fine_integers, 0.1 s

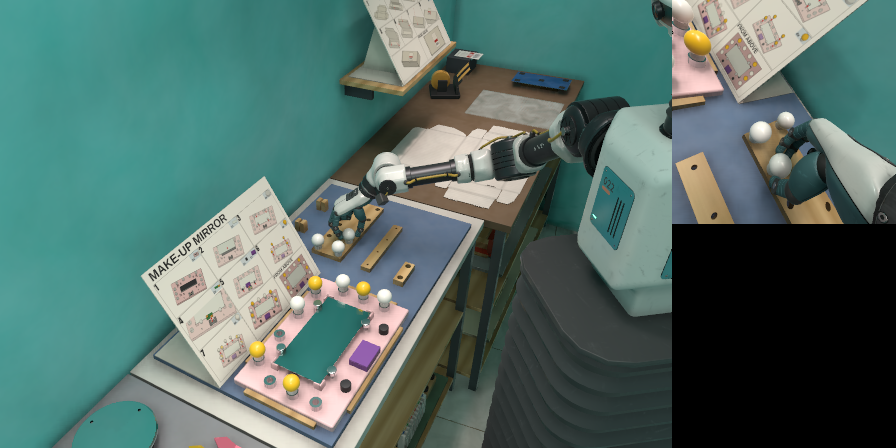R 410 -575 62, 0 0 -100, 99 -13 0, 31, tips 15 22 124, 24 68 126, 6 69 126, -10 40 66, -22 39 59. Base. Camera 574 660 1024, -8 -80 -60, -99 13 -3
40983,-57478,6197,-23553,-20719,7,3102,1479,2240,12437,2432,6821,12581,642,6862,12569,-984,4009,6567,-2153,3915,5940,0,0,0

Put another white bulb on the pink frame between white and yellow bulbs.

40995,-57435,6509,-23551,-20719,3,1363,1582,3854,12090,2326,6258,12427,643,6213,12321,-984,4009,6267,-2053,3915,5640,3,-8,0
